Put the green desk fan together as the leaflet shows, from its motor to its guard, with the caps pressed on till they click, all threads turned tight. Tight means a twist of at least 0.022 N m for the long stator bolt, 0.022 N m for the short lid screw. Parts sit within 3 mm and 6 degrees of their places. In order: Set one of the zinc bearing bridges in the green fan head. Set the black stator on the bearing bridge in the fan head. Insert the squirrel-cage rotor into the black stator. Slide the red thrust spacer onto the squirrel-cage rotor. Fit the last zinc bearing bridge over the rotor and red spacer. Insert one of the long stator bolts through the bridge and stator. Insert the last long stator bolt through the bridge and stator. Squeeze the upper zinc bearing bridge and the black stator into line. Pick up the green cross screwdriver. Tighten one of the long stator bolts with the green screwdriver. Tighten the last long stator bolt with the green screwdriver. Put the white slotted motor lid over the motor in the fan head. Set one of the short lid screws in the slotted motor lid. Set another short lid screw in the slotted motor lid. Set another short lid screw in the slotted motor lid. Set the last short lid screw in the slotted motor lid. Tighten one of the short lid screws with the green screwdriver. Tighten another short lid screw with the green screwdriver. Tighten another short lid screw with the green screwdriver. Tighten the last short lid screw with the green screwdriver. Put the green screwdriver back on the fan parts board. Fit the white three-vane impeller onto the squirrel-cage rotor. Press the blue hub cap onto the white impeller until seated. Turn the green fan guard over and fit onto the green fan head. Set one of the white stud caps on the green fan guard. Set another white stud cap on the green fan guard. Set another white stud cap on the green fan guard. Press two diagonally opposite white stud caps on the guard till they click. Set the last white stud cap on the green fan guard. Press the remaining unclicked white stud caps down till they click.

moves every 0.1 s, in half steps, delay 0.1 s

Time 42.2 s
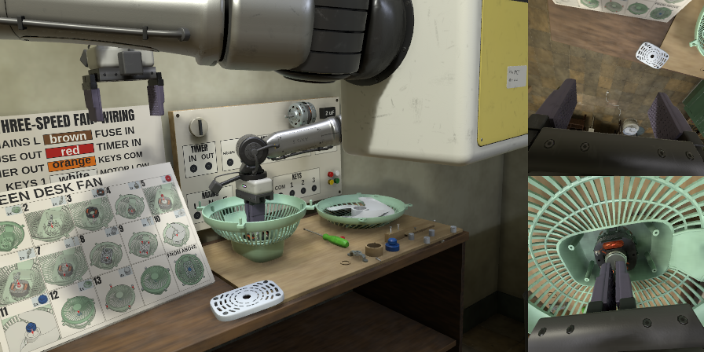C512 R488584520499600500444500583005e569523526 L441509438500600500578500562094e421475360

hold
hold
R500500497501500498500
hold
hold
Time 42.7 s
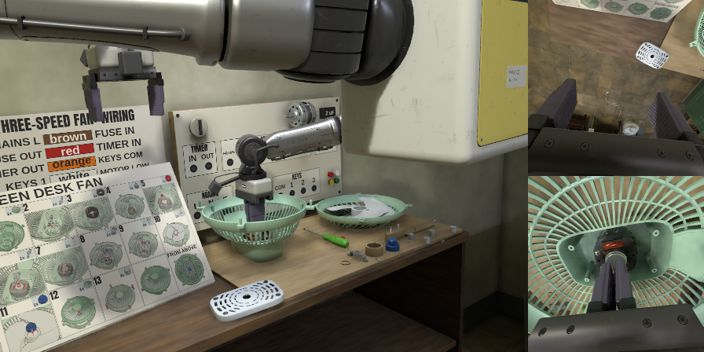C512 R488584519500600500443500582005e568523526 L441509438500600500578500562094e421475360

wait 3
R500504500
R500510500
hold
R500502500
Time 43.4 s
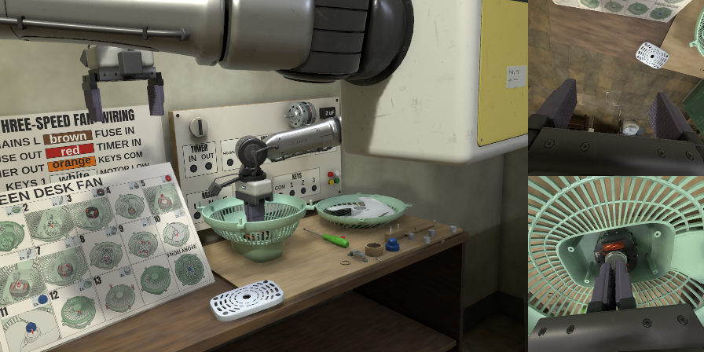C512 R488585519500600500444500583005e568524526 L441509438500600500578500562094e421475360

hold
hold
R500502500
R500506500
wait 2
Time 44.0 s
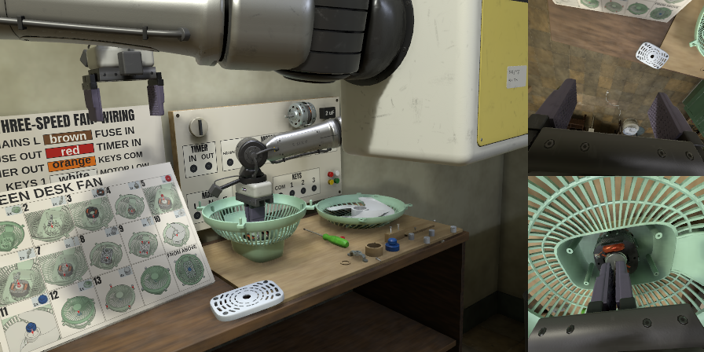C512 R488586519500600500444500583005e568524525 L441509438500600500578500562094e421475360

hold
R500502500500500500515
hold
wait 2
R500500500
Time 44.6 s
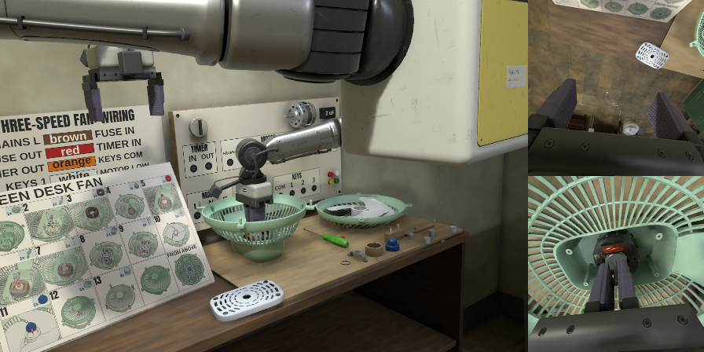C512 R488586519500600500444500583018e568525525 L441509438500600500578500562094e421475360

hold
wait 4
R500490500
R500474500
R500460500
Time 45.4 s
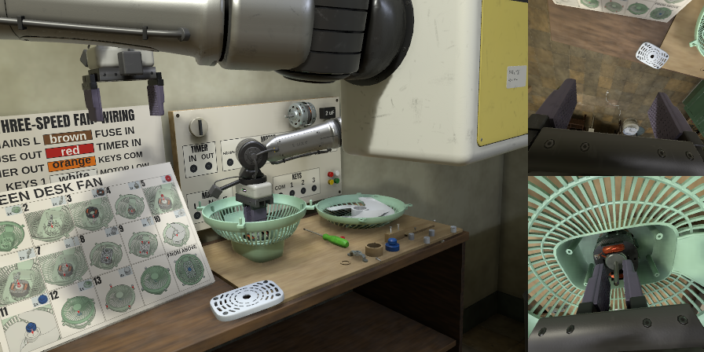C512 R488585519500600500443500583020e568523526 L441509438500600500578500562094e421475360

R500454500
R500464500
R500480500
R500494500
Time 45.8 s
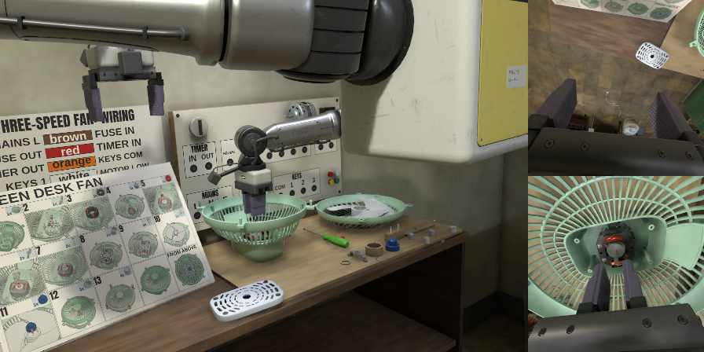C512 R488577519500600501444499583020e569520528 L441509438500600500578500562094e421475360

hold
hold
R525488507500478500500
R554476515500456500500
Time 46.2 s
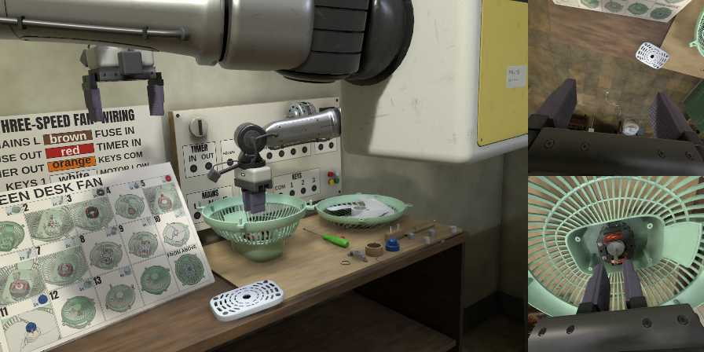C512 R490576519500600500439500579020e571519529 L440509438500600500578500562094e421475360

R580470525500438500500
R587470528500428500500
R584476526500422500500
R577486522501418498500
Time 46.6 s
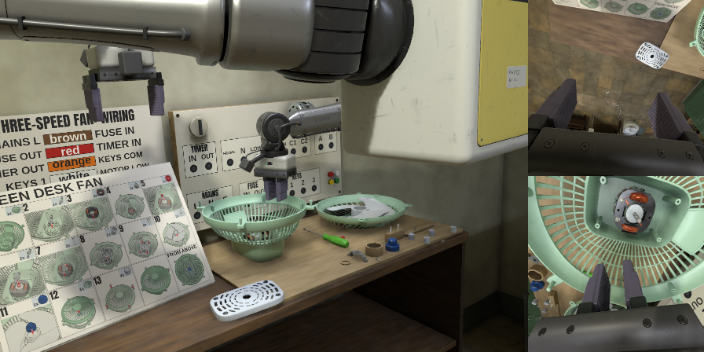C512 R507570525499600501409499541020e587514536 L441509438500600500578500562094e421475360

R572496521500416497500
R572502521498416499500
R572510521498418499500
R569520522500424500500
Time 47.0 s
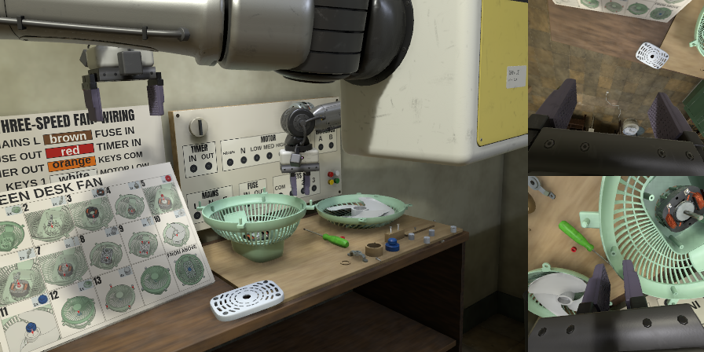C512 R522570529500600500402500482020e602509539 L441509438500600500578500562094e421475359

R568540521500444500500
R571560520500464500500
R569574519500474497500
R562576518501478498500
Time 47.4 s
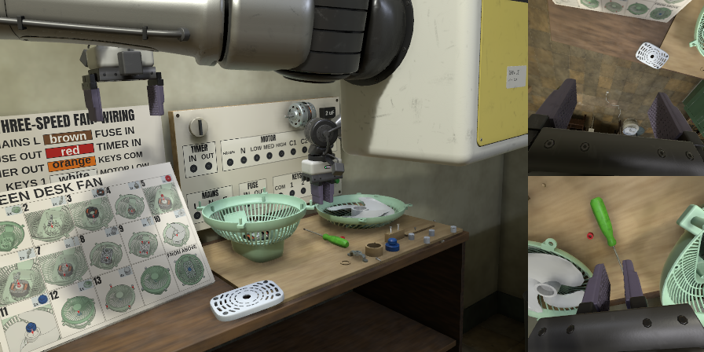C512 R537581534500600500413500451020e615511538 L441510438500600500578500562094e421475360

R547564514500484500500
R533544510500490500500
R516522505500494500500
R508510503
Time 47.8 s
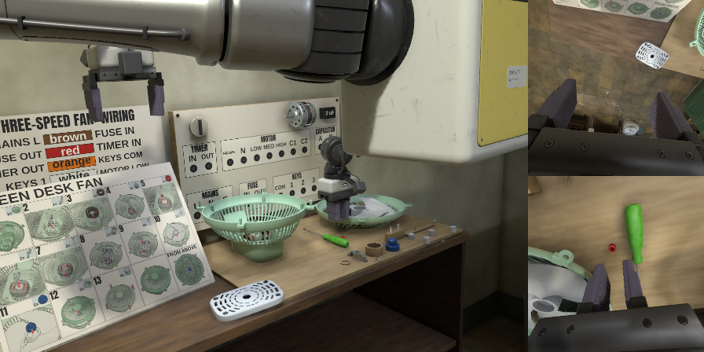C512 R544591536500600500417500444020e620514537 L441509438500600500578500562094e421475360

hold
hold
hold
R499526502
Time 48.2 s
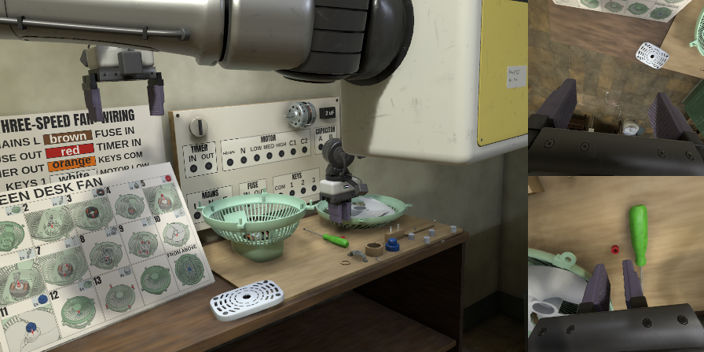C512 R544592536500600500417500444020e620514536 L441509438500600500578500562094e421475360

R498550503
R499560502
R499550502
R500530503
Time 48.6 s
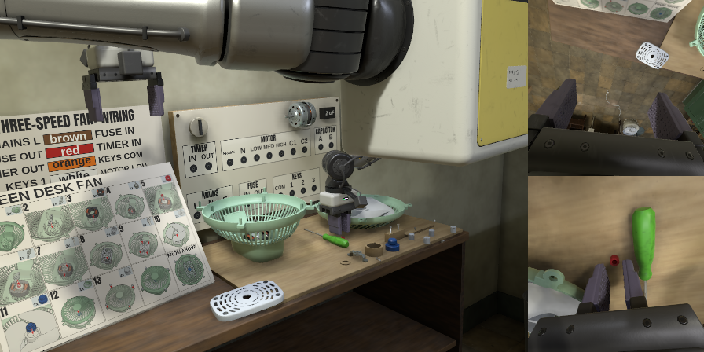C512 R544602537500600500417500444020e617519535 L441509438500600500578500562094e421475360

hold
hold
R498498499500500500496
hold
hold
